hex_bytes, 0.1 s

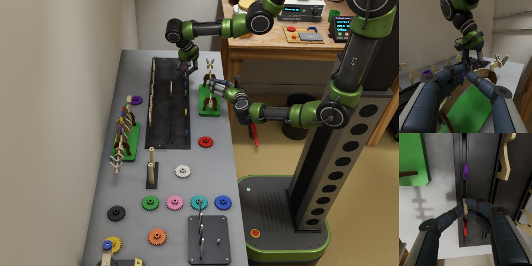R -12 1040 1379, -10 99 5, -99 -9 -14, 0, tips 0 -8 144, 12 8 147, -12 7 146. L 107 957 1220, -70 7 71, 71 18 68, 3, tips 0 11 146, 12 -10 147, -12 -10 147. Base. Camera 1945, 4 72 70, 100 -5 0

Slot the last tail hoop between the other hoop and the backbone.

7FD7E877177C7EA75CFFF800800800800800800800800800800800800800800800FD7800800800800800800800800800800800800
